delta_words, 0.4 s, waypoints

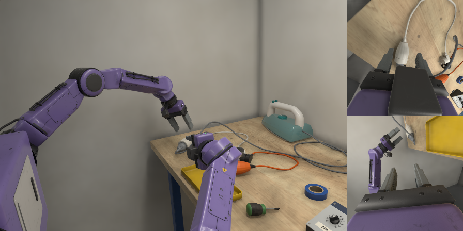R 27 365 802, -29 26 92, 7 97 -25, 46. L 5 433 1162, 36 92 15, 84 -26 -47, 62. Camera 529, -3 31 95, 100 9 0

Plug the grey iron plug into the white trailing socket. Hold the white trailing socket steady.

R away 1 tipaway 0 L left 23 up 48 away 6 tipaway 0
